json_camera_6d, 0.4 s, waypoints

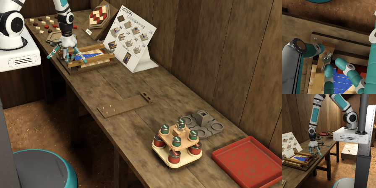R -420 -208 1949, -5 83 56, 17 -54 82, 30, tips 0 -27 146, 110 -36 132, 12 17 147, -12 17 146, -113 -36 129. Base. Camera 1827, 5 -83 -56
{"arm": {"position": [-0.420, -0.208, 1.949], "rotation": [-0.985, -0.134, 0.111, 0.166, -0.543, 0.823], "gripper": 0.030, "thumb": [0.000, -0.027, 0.146], "index": [0.110, -0.036, 0.132], "middle": [0.012, 0.017, 0.147], "ring": [-0.012, 0.017, 0.146], "little": [-0.113, -0.036, 0.129]}, "base": [0.000, 0.000, 0.000]}

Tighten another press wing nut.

{"arm": {"position": [-0.419, -0.209, 1.950], "rotation": [-0.869, -0.313, 0.384, 0.493, -0.469, 0.733], "gripper": 0.021, "thumb": [0.000, -0.020, 0.145], "index": [0.113, -0.037, 0.129], "middle": [0.009, 0.013, 0.145], "ring": [-0.010, 0.013, 0.144], "little": [-0.112, -0.036, 0.130]}, "base": [0.000, 0.000, 0.000]}
